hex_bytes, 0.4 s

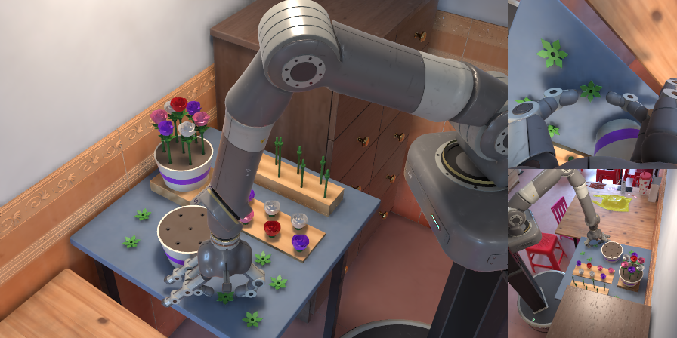R -67 1029 777, -5 100 0, -100 -5 -3, 45, tips 0 -35 158, 30 123 159, 0 33 160, -30 123 159. Base. Camera 1827, 0 65 76, 100 0 0

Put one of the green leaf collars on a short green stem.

8017FB82B800800800B30800800800800800800800800800800800800800800800
